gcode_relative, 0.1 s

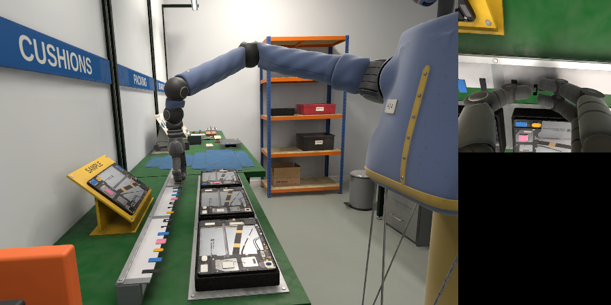R 815 -358 847, -3 -1 -100, 0 -100 1, 9, tips 0 -17 158, 15 15 160, -15 15 160. Base. Camera 692 769 1163, -7 -98 -18, -100 7 -3

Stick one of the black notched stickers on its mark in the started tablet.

G91 G1 X0.3 Y0.1 Z-0.2 A0.0 B0.0 C0.0 S6.7
M100 (thumb) 0.0 2.4 0.2
M100 (index) 0.0 -2.0 0.0
M100 (middle) 0.0 -1.8 0.4
